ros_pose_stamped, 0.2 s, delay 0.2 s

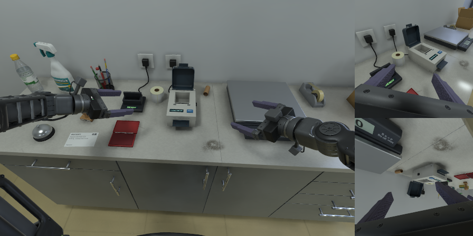R 527 -215 177, 73 51 -45, -66 69 -30, 110. L 580 247 166, 61 -63 -47, -77 -61 -19, 96. Camera 52 4 646, 69 4 -73, 6 -100 0
right_pose: {position: {x: 0.5266, y: -0.2150, z: 0.1768}, orientation: {x: -0.390, y: 0.758, z: 0.070, w: 0.518}}
right_gripper: {position: 0.1100}
left_pose: {position: {x: 0.5800, y: 0.2471, z: 0.1660}, orientation: {x: 0.751, y: -0.416, z: 0.491, w: 0.147}}
left_gripper: {position: 0.0959}

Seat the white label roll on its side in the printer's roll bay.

right_pose: {position: {x: 0.5270, y: -0.2150, z: 0.1765}, orientation: {x: -0.390, y: 0.758, z: 0.071, w: 0.518}}
left_pose: {position: {x: 0.6684, y: 0.2256, z: 0.1492}, orientation: {x: 0.790, y: -0.421, z: 0.417, w: 0.157}}
left_gripper: {position: 0.0889}
